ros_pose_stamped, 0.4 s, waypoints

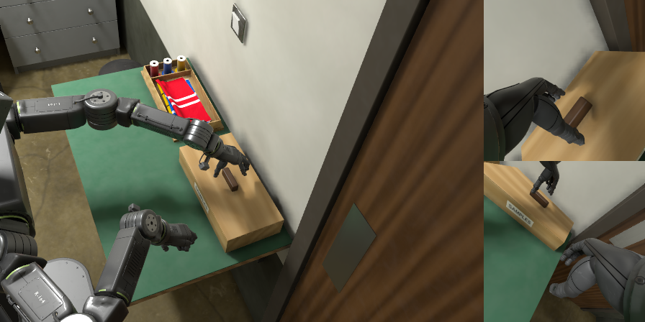R 457 -255 153, 0 0 -100, 100 0 0, 45, tips 13 11 104, 20 68 105, 5 68 106, -8 34 55, -18 33 50. L 698 -65 126, 5 -2 -100, -97 25 -5, 78, tips 13 6 104, 17 -84 106, 3 -85 105, -11 -85 102, -24 -85 88. Base. Camera 231 -863 1335, 33 53 -78, 91 -40 11
right_pose: {position: {x: 0.4572, y: -0.2550, z: 0.1526}, orientation: {x: 0.707, y: 0.707, z: 0.001, w: 0.000}}
right_gripper: {position: 0.0451}
right_thumb: {thumb_x: 0.0126, thumb_y: 0.0106, thumb_z: 0.1044}
right_index: {index_x: 0.0204, index_y: 0.0684, index_z: 0.1051}
right_middle: {middle_x: 0.0054, middle_y: 0.0682, middle_z: 0.1056}
right_ring: {ring_x: -0.0080, ring_y: 0.0340, ring_z: 0.0550}
right_little: {little_x: -0.0177, little_y: 0.0328, little_z: 0.0498}
left_pose: {position: {x: 0.6979, y: -0.0650, z: 0.1263}, orientation: {x: -0.611, y: 0.791, z: -0.021, w: 0.013}}
left_gripper: {position: 0.0779}
left_thumb: {thumb_x: 0.0128, thumb_y: 0.0059, thumb_z: 0.1044}
left_index: {index_x: 0.0173, index_y: -0.0840, index_z: 0.1058}
left_middle: {middle_x: 0.0032, middle_y: -0.0852, middle_z: 0.1051}
left_ring: {ring_x: -0.0105, ring_y: -0.0855, ring_z: 0.1022}
left_little: {little_x: -0.0238, little_y: -0.0846, little_z: 0.0876}
base: {forward: 0.0000, left: 0.0000, turn_left: 0.000}

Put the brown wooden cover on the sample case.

right_pose: {position: {x: 0.4572, y: -0.2551, z: 0.1524}, orientation: {x: 0.707, y: 0.707, z: 0.001, w: 0.000}}
right_gripper: {position: 0.0452}
right_thumb: {thumb_x: 0.0123, thumb_y: 0.0099, thumb_z: 0.1041}
right_middle: {middle_x: 0.0054, middle_y: 0.0684, middle_z: 0.1056}
right_ring: {ring_x: -0.0080, ring_y: 0.0341, ring_z: 0.0547}
right_little: {little_x: -0.0179, little_y: 0.0332, little_z: 0.0492}
left_pose: {position: {x: 0.7002, y: -0.0654, z: 0.0950}, orientation: {x: -0.615, y: 0.788, z: -0.020, w: 0.018}}
left_gripper: {position: 0.0621}
left_thumb: {thumb_x: 0.0128, thumb_y: -0.0057, thumb_z: 0.1044}
left_index: {index_x: 0.0181, index_y: -0.0834, index_z: 0.1050}
left_middle: {middle_x: 0.0033, middle_y: -0.0751, middle_z: 0.1051}
left_ring: {ring_x: -0.0105, ring_y: -0.0758, ring_z: 0.1022}
left_little: {little_x: -0.0236, little_y: -0.0767, little_z: 0.0916}
